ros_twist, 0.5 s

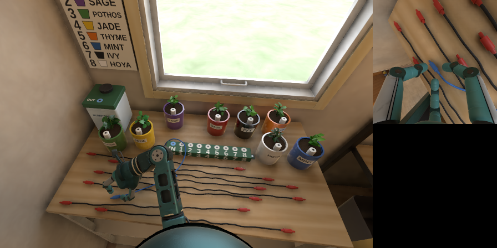R 339 287 46, -19 46 -87, 31 -81 -49, 36, tips 0 -26 153, 23 13 152, -23 13 152. Base. Head 6 48. Camera 108 9 712, 66 7 -75, 11 -99 0

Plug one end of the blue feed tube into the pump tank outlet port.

twist: {linear: {x: 0.009, y: -0.021, z: 0.024}, angular: {x: 0.00, y: 0.00, z: 0.00}}
gripper: {position: 0.036}
thumb: {thumb_x: 0.000, thumb_y: 0.000, thumb_z: 0.000}
index: {index_x: 0.000, index_y: 0.000, index_z: 0.000}
middle: {middle_x: 0.000, middle_y: 0.000, middle_z: 0.000}
cmd_vel: {linear: {x: 0.000, y: 0.000}, angular: {z: 0.000}}
head: {pan: 0.00, tilt: 0.00}
